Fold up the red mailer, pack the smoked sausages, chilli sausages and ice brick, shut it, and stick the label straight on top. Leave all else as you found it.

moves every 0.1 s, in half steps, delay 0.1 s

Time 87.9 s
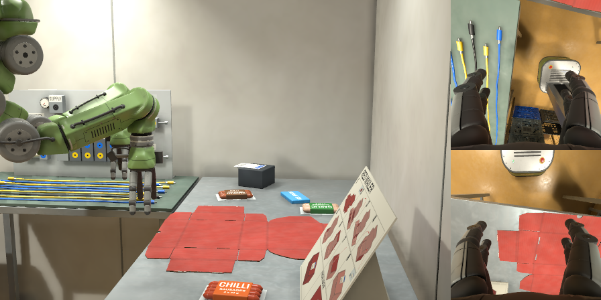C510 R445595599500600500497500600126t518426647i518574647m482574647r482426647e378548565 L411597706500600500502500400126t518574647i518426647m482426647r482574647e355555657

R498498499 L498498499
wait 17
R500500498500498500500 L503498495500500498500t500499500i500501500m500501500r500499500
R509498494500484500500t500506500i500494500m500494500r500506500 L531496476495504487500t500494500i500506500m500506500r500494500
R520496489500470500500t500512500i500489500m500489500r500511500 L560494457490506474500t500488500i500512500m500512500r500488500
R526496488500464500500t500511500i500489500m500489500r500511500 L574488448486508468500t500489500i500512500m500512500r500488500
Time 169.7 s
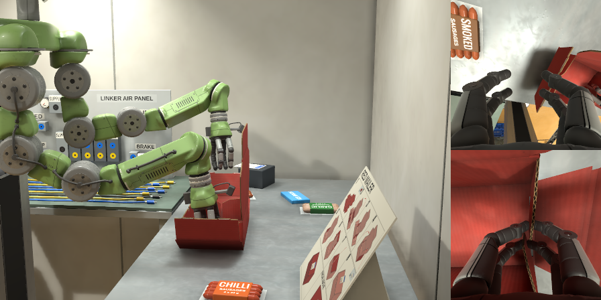C510 R488624615518598498489500401000t518501643i518514645m482507643r482493643e404582605 L496594714508597476522475406049t518533646i518467646m482468647r482533646e419555710

R497522497 L511504530502520500500
hold
R495522495
L499500496
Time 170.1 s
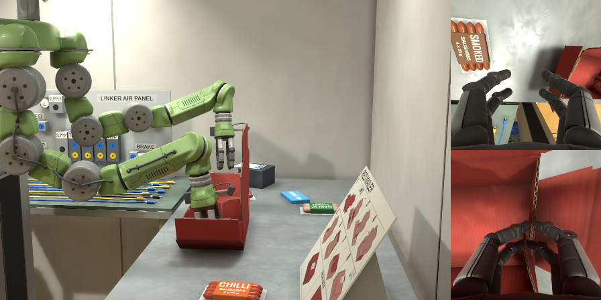C510 R488624615518598498489500401000t518501643i518514645m482507643r482493642e404582605 L498595720505597476510475404049t518533646i518467646m482467647r482533646e423552713

hold
hold
L498498499
L495496497
hold
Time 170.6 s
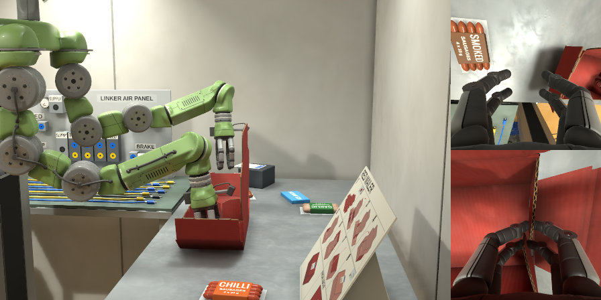C510 R488624615518598498489500401000t518501643i518514645m482507643r482493642e404582605 L498595720505597476511475404049t518533646i518467646m482467647r482533646e423552713

hold
L499506496500500498500
L499536494499498496500
L496568493499498496500
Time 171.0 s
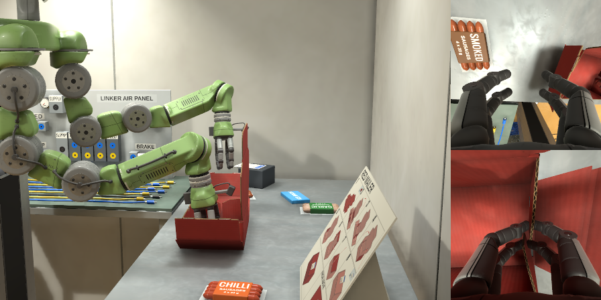C510 R488624615518598498489500401000t518501643i518514645m482507643r482493642e404582605 L497595719505597476510475404049t518533646i518467646m482467647r482533646e422553713

L495582489499498494500
L497576480498498490500
L499542459499500486500
L500508438498504484500
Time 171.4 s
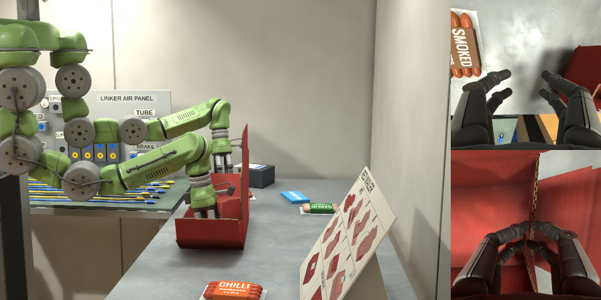C510 R488624615518598498489500401000t518501643i518514645m482507643r482493642e404582605 L497611717510596475511473404049t518533646i518467646m482467647r482533646e418564712

L500486430494504485500
L502478432492504485500
R495524497 L503476434491502488500
L503476436489500488500
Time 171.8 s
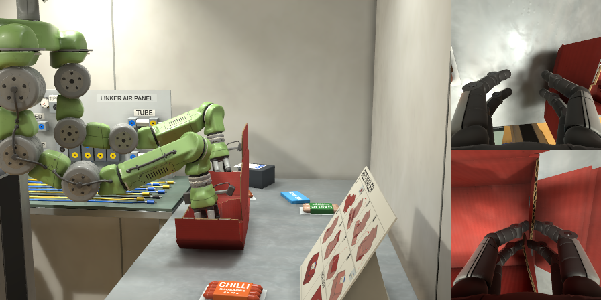C510 R488624615518598498489500401000t518501643i518514645m482507643r482493642e404582605 L498609702521593471504469405049t518533646i518467646m482467647r482533646e411570706

L503476434489498488500
L502478432489498490500
L504486431491496490500
L504498431493496487500
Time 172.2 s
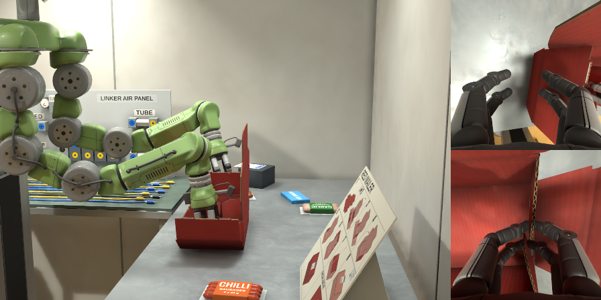C510 R488624615518598498489500401000t518501643i518514645m482507643r482493642e404582605 L499604689528589465503462407049t518533646i518467646m482467647r482532646e408572703

L504510431496498484500
L505522433500500482500r500507502
L506534447507506476500r500509502
Re498504499 L506540464514510474500r500510503e474564488
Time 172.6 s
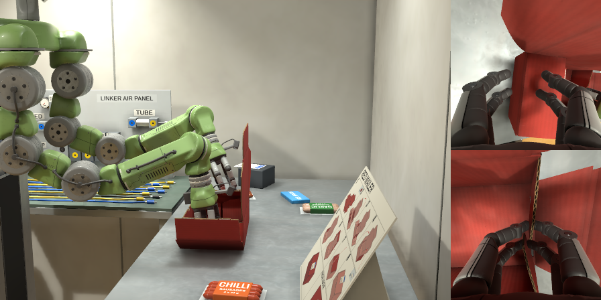C510 R488624615518598498489500401000t518501643i518514645m482507643r482493642e404582605 L500605675539584463500460408049t518533646i518467646m482467647r482526645e404579699

L504528481512506483500r500508502
L503512493
Lr500501500
hold
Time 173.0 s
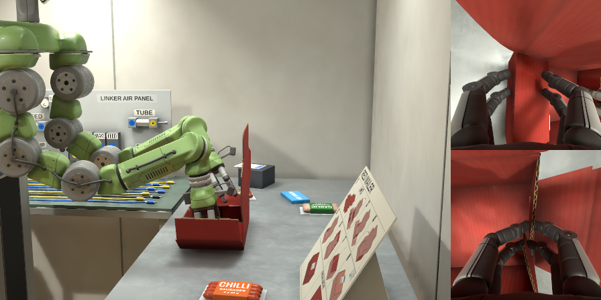C510 R488624615518598498489500401000t518501643i518514645m482507643r482493642e404582605 L501610670548581467492467406049t518533646i518467646m482465647r482538648e400587697

R495522497 L502506500502500500500t500498500i500503500m500501500r500501499
R495518497 L502514500512498489500t500496500i500505500m500501500r500500499
R493512497 L504524499520496481500t500496500m500501500
R493508497 L502528500523496476500t500496500i500505500m500501500r500499500
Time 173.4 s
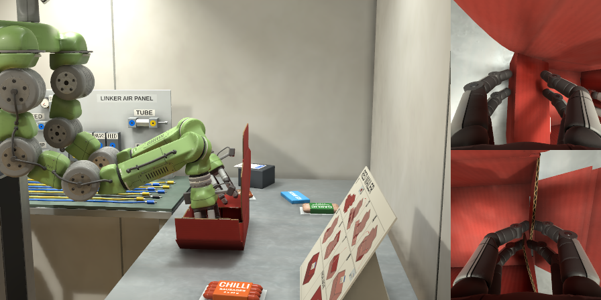C510 R488624615518598498489500401000t518501643i518514645m482507643r482493643e403582605 L502612670554580474491474404043t518530646i518471647m482466647r482539646e397589696

R494504499 L499526502523496474500t500496500i500505500m500499500r500499500
R494498499 L497522505523496474500t500496500i500501500m500499500r500499500
R494494501498498500500 L497518507523496474500t500496500i500499500
R496496501 L497514507519498477500t500496500
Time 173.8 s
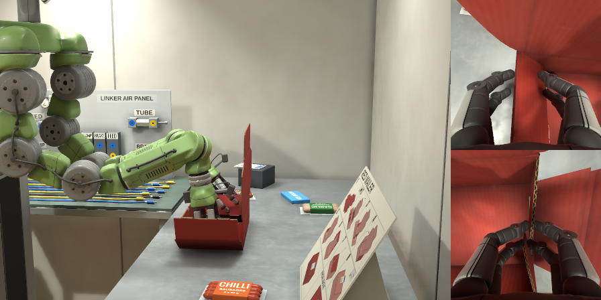C510 R488623615517599498489500401000t519501643i518514645m482508643r482493643e403581605 L503616671567573486490490401036t518526646i518474647m482465647r482539646e390592696

R498498500500500500500 L499512506514500482500t500496500
R498500500 L502512508510500489500t500496500
L502508510t500496500
L502506510t500496500
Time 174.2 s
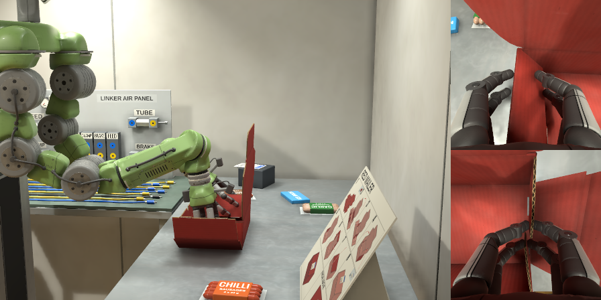C510 R488623615517598498490499401000t519501643i518514645m482508643r482493643e403581605 L503618672574567492490500400032t518521646i518472647m482465647r482539646e384594696

L502504508t500496500
L502502508t500496500
L502502508t500497499i500507499m500507499r500493500
Lt500489495i500520494m500520495r500479496
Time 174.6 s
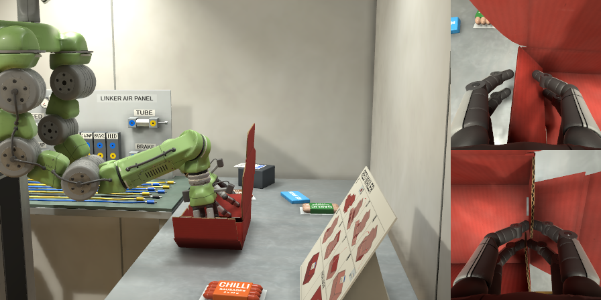C510 R488623615517598498490499401000t519501643i518514645m482508643r482493643e403581605 L504619674574567493490500400028t518517647i518473647m482466647r482538646e384594697

Lt500480490i500531487m500532489r500467491
Lt500479489i500531485m500531488r500467489
Lt500483493i500525489m500520493r500482495
Lt500485494i500519493m500513496r500492498
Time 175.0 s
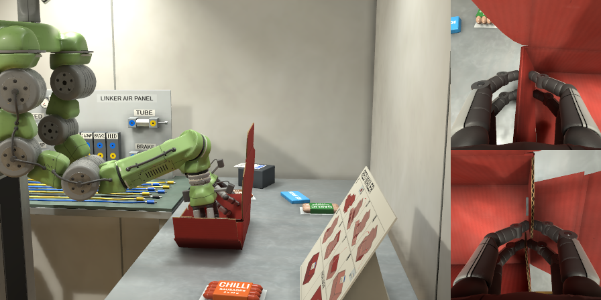C510 R488623615517598498490499401000t518501643i518514645m482508643r482493643e403581605 L504619674574567493490500400009t518510643i518484643m482483642r482519643e384595697

Lt500483493i500522492m500516495r500489497
Lt500479489i500527487m500521491r500483494
L500496498m500522491
L500494498r500484494
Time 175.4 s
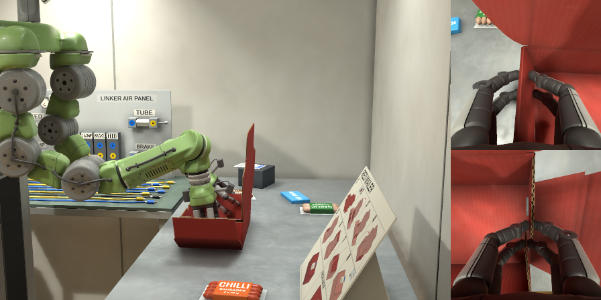C510 R488623615517598498490499401000t519501643i518514645m482508643r482493643e403581605 L504619674574567493490500401009t518510644i518485644m482484643r482518644e384595697

L500494498r500485494
L500494498
L500492498
L498492500
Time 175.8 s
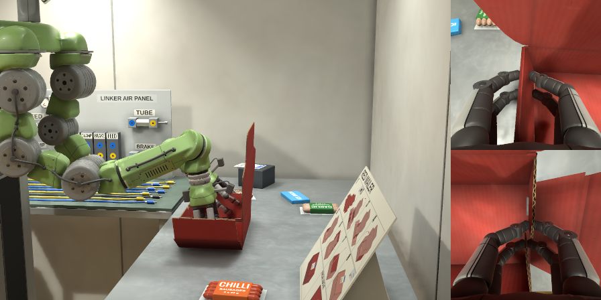C510 R488623615517598498490499401000t519501643i518514645m482508643r482493643e403581605 L504618674574567493490500401008t518510644i518485644m482484643r482518644e384594697

L498492500
L500494500
hold
L498498500498498500500
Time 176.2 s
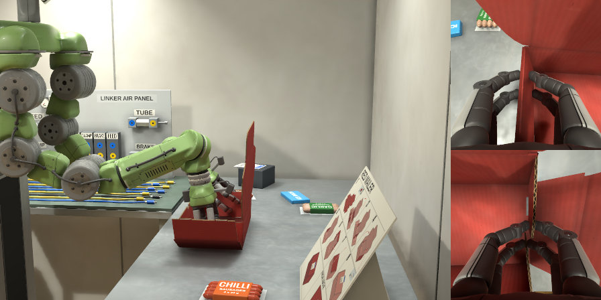C510 R488623615517599498490499401000t519501643i518514645m482508643r482493643e403581605 L504617674574567493490501401008t518510645i518486644m482484643r482518644e385594696

L498498500
hold
Lt501478488i500525487m500522490r500487495
L500496498
L500494498
L500492498
hold
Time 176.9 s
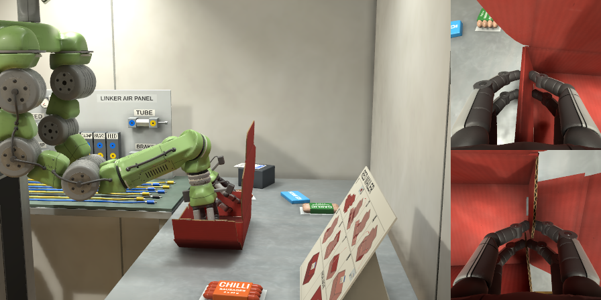C510 R488623615517599498490499401000t519501643i518515645m482508643r482493643e403581605 L504616674574567493490500401008t518510645i518486644m482484643r482517644e385594696

L500492498
L500492498
L500492498
hold
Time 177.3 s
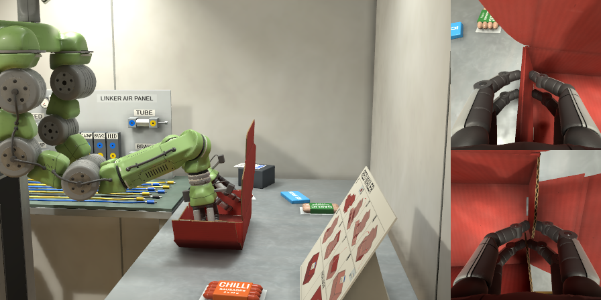C510 R488623615517599498490499401000t519501643i518515645m482508643r482493643e403581605 L504615674574567493490501401008t518510645i518486644m482484643r482517644e386594696

L498494500
L498496500
hold
Li499524489m499523489r499488496
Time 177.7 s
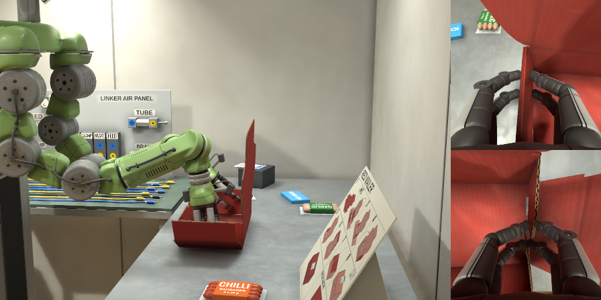C510 R488623615517599498490499401000t519501643i518515645m482508643r482493643e403581605 L504615674574567493490501401008t518511645i518486644m482484643r482517644e386594696

Lt501480489i499522489m499521490r499490496
L500504502t501482491i499519492m499518492r499494498
L499510502t501484492i499517493m499515493r499496499
L499512504i499515494m499514494r499498499
L499512504t501485493i499514494m499513495r499498500
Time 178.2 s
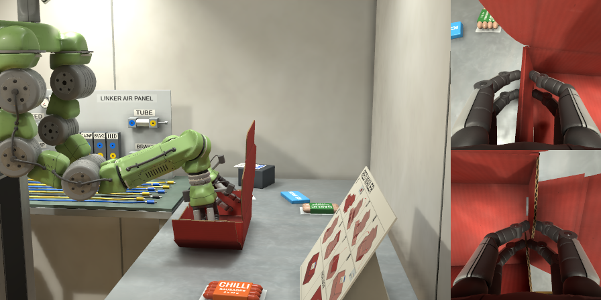C510 R488623615517599498490499401000t519501643i518515645m482508643r482493643e403581605 L504616674574567493490500401009t518511645i518486644m482484643r482518644e386594696

L499512502t501486493m499512495r499499499
L498512500t501486494i499513495m499511496r499499500
L498514500t501486493i499513495m499510496r499499500
L498514500500500500500t500485493i499513495m499510496r499499500
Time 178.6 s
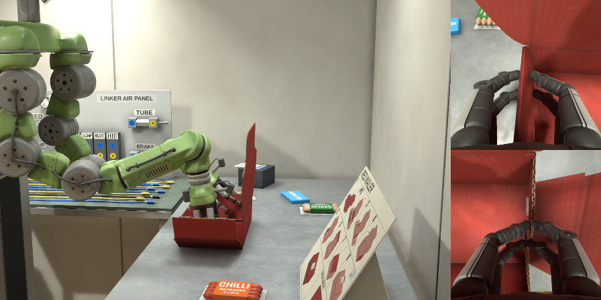C510 R488623615517598498490499401000t519501643i518515645m482508643r482493643e403581605 L505619674574567493490500400009t518511645i518485645m482484643r482520644e385594697

L498514500504502499500t500486493i499513495m499510496r499499500
L498520500506506501500i499513495m499510496r499499500
L498524500509508502500t500487494i499513495m499509496r499499500
L498530500509506502500
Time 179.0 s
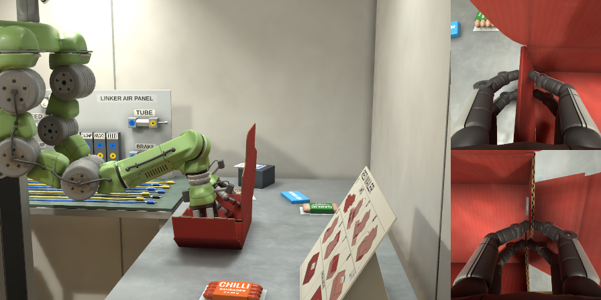C510 R487623615517598498490499401000t519501643i518515645m482508643r482493643e403581605 L505620674575565492487503401009t519510645i518485645m482485643r482520644e384595697

L496534501509506502500
L496538501509508504500t500490495i500515494m500507498r500490496
L496542501
L496544501
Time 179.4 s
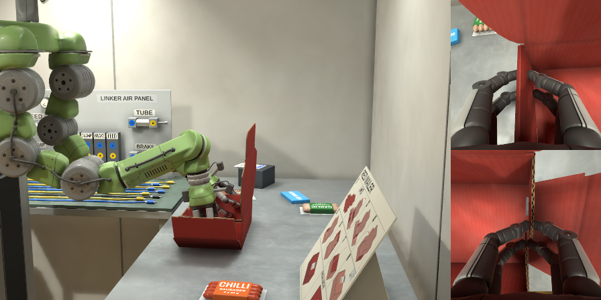C510 R487623615517598498490499401000t519501643i518515645m482508643r482493643e403581605 L505621675576564492482510402008t519508643i518483644m482486642r482519644e384595697

hold
Lt499493498m500506499r500495499
hold
hold
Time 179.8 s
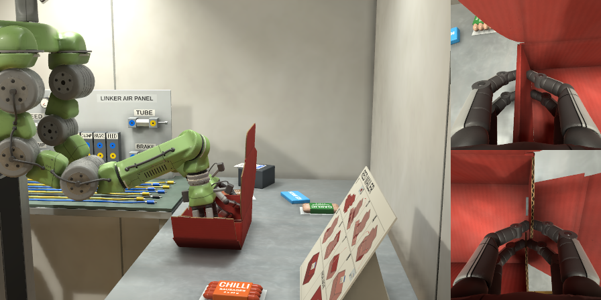C510 R487623615517598498490499401000t519501643i518515645m482508643r482493643e403581605 L505621675575565494483511402006t520506643i518483644m482486642r482515643e385595697

Lt499495498i500514495m500504499r500498499
L497544503t499496499i500511497m500502500r500501500
L495548505t499498500i500509498m500500501r500503501
L496550507t499499500i500508498m500499501r500505501
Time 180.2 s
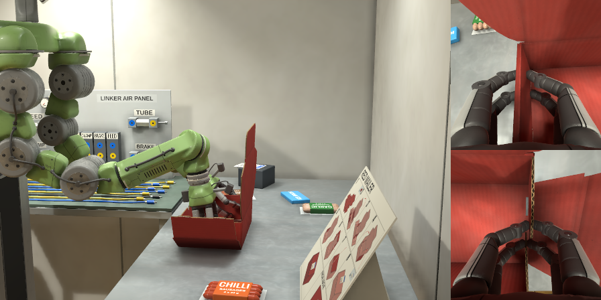C510 R487623614517598498490499401000t519501643i518515645m482508643r482493643e403581605 L505622675575566494483511402007t519507643i518483645m482485643r482516643e385595696

L498550509i500507498m500498501
L498548509500506498500t499500500r500504501
L498546509501510496500t500498500i500510498m500502500r500499500
L500544508503512493500t500496500m500502500r500499500
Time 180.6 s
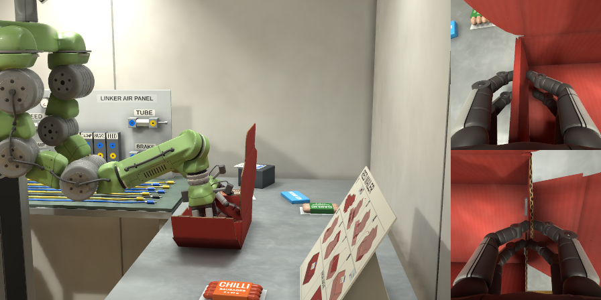C510 R487623614517598498490500401000t518501643i518515645m482507643r482493643e403581605 L504624675572569496483512402008t518506644i518483645m482484644r482520644e386595696

L500546508502514491500i500510498
L499548506500514492500
L499550506499514494500
L499552506498514492500t500498499i500510497m500499500
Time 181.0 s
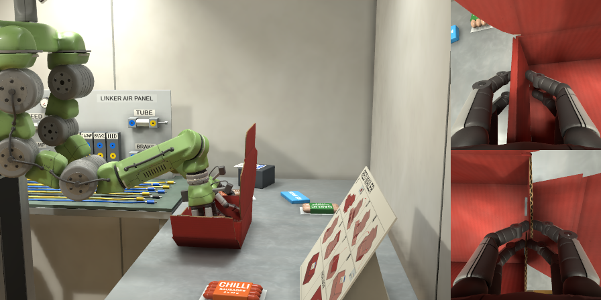C510 R487623614517598498490500401000t518501643i518515645m482507643r482493643e403581605 L504624675572569498481517403007t519505644i518482646m482486644r482519644e386595696

L500552508496512493500r500501501
hold
hold
L497546507488508495500
L497538505485504495500t500493497i500519493m500509497r500492498
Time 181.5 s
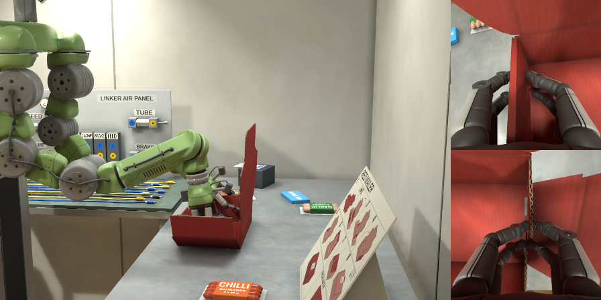C510 R487623614517598498490500401000t518501643i518515645m482507643r482493643e403581605 L504624675573569498480518404007t519505644i518482646m482485644r482518644e386595696

L497528505482502494500t500485492i500529486m500520491r500481492
L495520503482502492500t499482489i500534483m500524488r500477489
L494512501482502492500r500484492
L492506500480502492500r500489495
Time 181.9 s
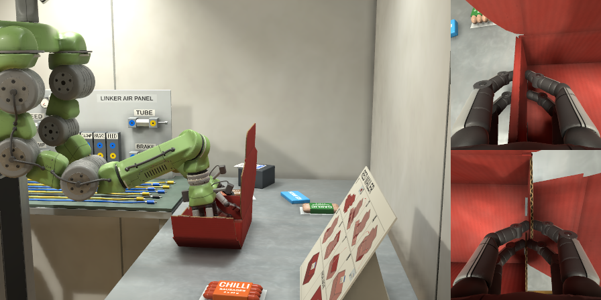C510 R487623615517598498490500401000t518501643i518515645m482507643r482493643e403581606 L504624675572569497485511402003t519504644i518484645m482487643r482507640e386595696

L491498498480502492500r500490495
L489492496480502492500i500531483m500524487
L491494496t501482489r500492496
L493496496
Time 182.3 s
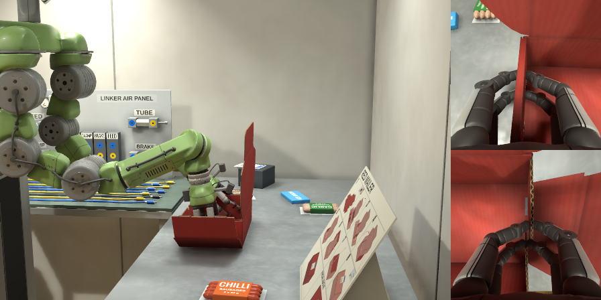C510 R488622615517598498490499401000t518501643i518514645m482508643r482493643e403581606 L504623675573568494490501400003t518504644i518485645m482485644r482505639e384595697

hold
hold
Lt500483490i500528485m500524488r500495497
L495506497t500486492i500525487m500521490r500498499
L496512499t500487493i500523489m500518491r500501500
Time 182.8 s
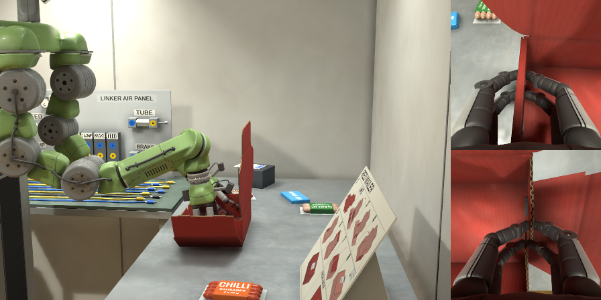C510 R487622615518598497490499401000t518501643i518514645m482508643r482493643e403581606 L504622675573568493490501400003t518504644i518485645m482484644r482505640e384595697

L496518501t501488493i500521490m500517492r500502501
L496522501t501488494i500520491m500516493r500502501
L497526503t501489494i500519491r500502501
L497530503i500518492m500515493r500501500
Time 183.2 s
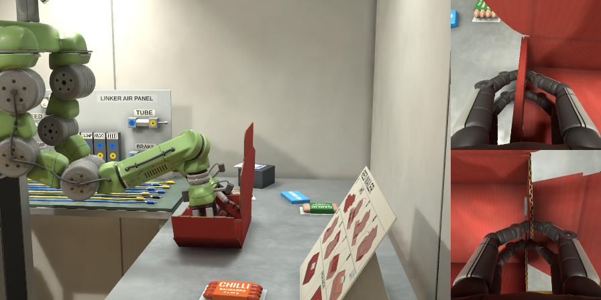C510 R487623614517598498490499401000t518501643i518514645m482507643r482493643e403581605 L504623675573568494491501400004t518505645i518485646m482484644r482507640e385595697

L494534501t500490494i500519491m500513494
L494538501m500513495r500501500
L495542503496512493500
L495546503500516492500
